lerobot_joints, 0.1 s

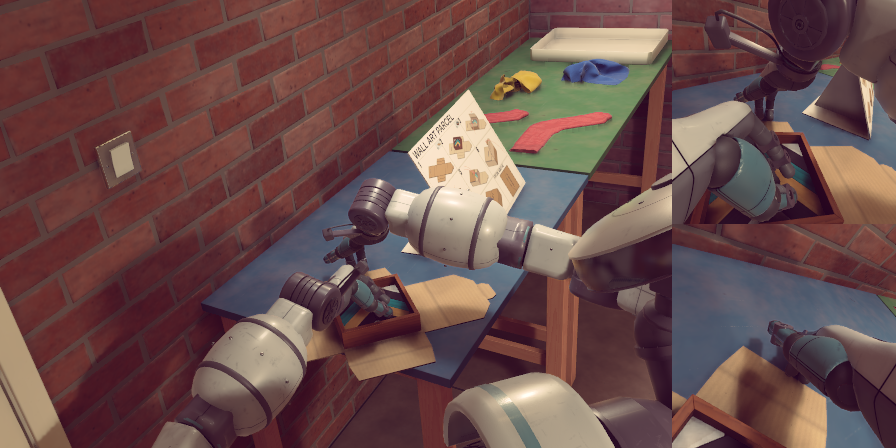R joints 110 1 -67 58 39 -80 52, 951 162 7, -9 0 -100, 100 0 -9, 0, tips 83 118 99, 33 101 130, 7 108 138. L joints 87 58 -54 112 60 -44 68, 794 162 48, 10 -65 -75, -99 -8 -6, 7, tips 21 -43 153, 30 -72 155, 6 -68 152. Torso joints 285. Base. Camera -301 391 847, 87 -13 -47, -22 -97 -13
{"right_j1.pos": 110.2, "right_j2.pos": 0.8, "right_j3.pos": -67.1, "right_j4.pos": 58.4, "right_j5.pos": 39.5, "right_j6.pos": -80.1, "right_j7.pos": 52.0, "right_grip.pos": 0, "right_thumb_x.pos": 83.2, "right_thumb_y.pos": 118.1, "right_thumb_z.pos": 98.6, "right_index_x.pos": 33.4, "right_index_y.pos": 100.7, "right_index_z.pos": 130.1, "right_middle_x.pos": 7.0, "right_middle_y.pos": 108.2, "right_middle_z.pos": 138.2, "left_j1.pos": 87.0, "left_j2.pos": 58.2, "left_j3.pos": -53.5, "left_j4.pos": 111.6, "left_j5.pos": 59.7, "left_j6.pos": -44.2, "left_j7.pos": 68.3, "left_grip.pos": 6, "left_thumb_x.pos": 21.0, "left_thumb_y.pos": -43.0, "left_thumb_z.pos": 153.3, "left_index_x.pos": 30.3, "left_index_y.pos": -72.3, "left_index_z.pos": 154.7, "left_middle_x.pos": 5.8, "left_middle_y.pos": -67.7, "left_middle_z.pos": 152.0, "t1.pos": 285.2, "forward.pos": 0.0, "left.pos": 0.0, "turn_left.pos": 0.0}

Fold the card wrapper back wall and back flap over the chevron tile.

{"right_j1.pos": 110.4, "right_j2.pos": 0.8, "right_j3.pos": -66.6, "right_j4.pos": 58.8, "right_j5.pos": 39.9, "right_j6.pos": -81.3, "right_j7.pos": 52.2, "right_grip.pos": 0, "right_thumb_x.pos": 83.4, "right_thumb_y.pos": 118.1, "right_thumb_z.pos": 98.8, "right_index_x.pos": 33.5, "right_index_y.pos": 100.1, "right_index_z.pos": 130.0, "right_middle_x.pos": 6.4, "right_middle_y.pos": 97.1, "right_middle_z.pos": 136.6, "left_j1.pos": 86.7, "left_j2.pos": 57.9, "left_j3.pos": -53.8, "left_j4.pos": 111.1, "left_j5.pos": 59.7, "left_j6.pos": -43.8, "left_j7.pos": 68.1, "left_grip.pos": 15, "left_thumb_x.pos": 21.1, "left_thumb_y.pos": -42.7, "left_thumb_z.pos": 153.4, "left_index_x.pos": 30.3, "left_index_y.pos": -72.5, "left_index_z.pos": 154.8, "left_middle_x.pos": 4.8, "left_middle_y.pos": -89.1, "left_middle_z.pos": 159.9, "t1.pos": 284.8, "forward.pos": 0.0, "left.pos": 0.0, "turn_left.pos": 0.0}
